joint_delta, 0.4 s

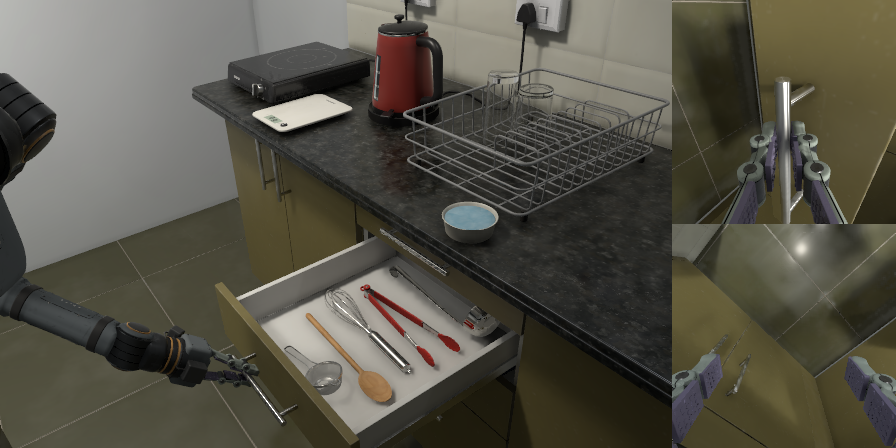R joints 52 0 55 0 -107 0, 640 -217 252, 0 0 -100, 0 100 0, 106. L joints -47 -2 110 -59 -28 -7, 301 301 36, 66 41 -63, 45 45 77, 11. Torso joints 617. Camera 666 -417 837, -19 83 -53, 98 19 -7

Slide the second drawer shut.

R502499497499501500501 L521536492545482488489
